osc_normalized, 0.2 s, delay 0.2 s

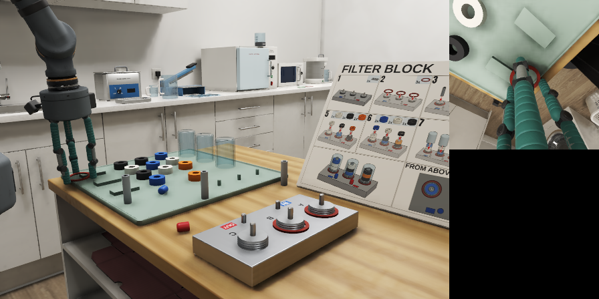R 336 184 25, 7 5 -100, -17 -98 -7, 51. Base. Camera 40 -687 267, 64 74 -22, 75 -66 -2

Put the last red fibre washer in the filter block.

[0.004, -0.084, 0.176, -0.004, 0.006, 0.000, 0.26, 0.000, 0.000, 0.000]
